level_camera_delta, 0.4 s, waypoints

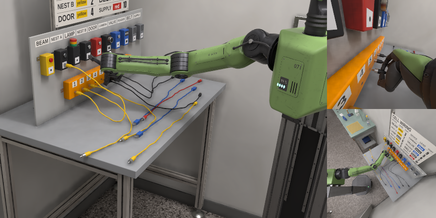R -209 603 1644, -31 88 37, 48 -19 86, 1, tips 16 36 106, 19 59 108, 6 45 62, -10 44 55. Base. Camera 676, 2 40 92, 100 -6 0

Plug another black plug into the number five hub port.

R492500503497501504499t502508496i501492496m500500500r500500500
